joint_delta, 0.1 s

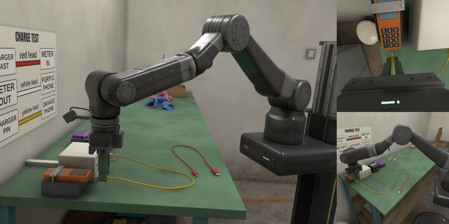R joints -20 71 35 0 74 40, 762 189 51, 0 0 -100, -33 -94 0, 10. Torso joints 491. Base. Camera 849 893 368, -32 -92 -21, -95 32 6

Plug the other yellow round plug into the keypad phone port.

R502504490500506498490 B500500500
